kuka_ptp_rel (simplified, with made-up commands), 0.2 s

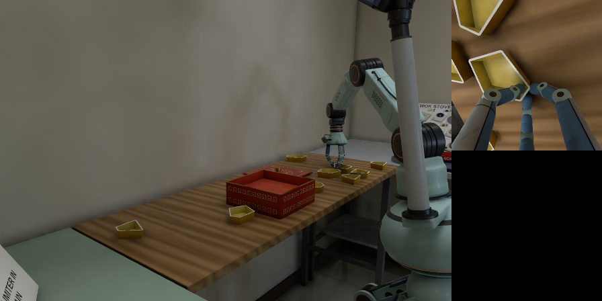R joints 40 40 79 8 64 -4, 397 -351 23, -14 11 -98, 75 -63 -18, 10, tips 0 -12 147, 11 7 146, -12 7 146. Torso joints 180. Base. Camera -391 1294 447, 66 -73 -20, -74 -67 0

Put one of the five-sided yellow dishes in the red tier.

GRIP(0.0)
SET_thumb({thumb_x 0.0, thumb_y 2.0, thumb_z 0.0})
SET_index({index_x -2.3, index_y -1.7, index_z 0.0})
SET_middle({middle_x 2.2, middle_y -1.7, middle_z 0.0})
